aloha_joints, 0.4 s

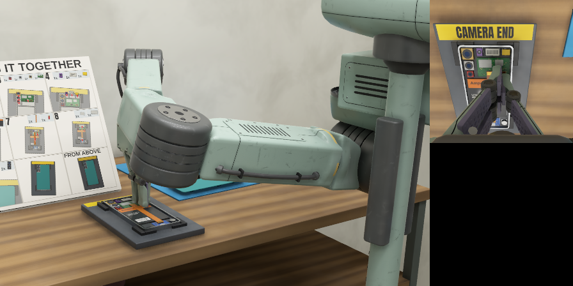R joints -80 99 78 119 77 96 151, 615 141 39, 0 0 -100, -19 -98 0, 0. Torso joints 618. Base. Camera -332 943 477, 67 -70 -26, -72 -69 3
[-1.404, 1.721, 1.362, 2.071, 1.339, 1.677, 2.640, 0.00, 0.618, 0.000, 0.000, 0.000]

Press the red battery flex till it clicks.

[-1.401, 1.707, 1.386, 2.076, 1.361, 1.664, 2.639, 0.00, 0.618, 0.000, 0.000, 0.000]
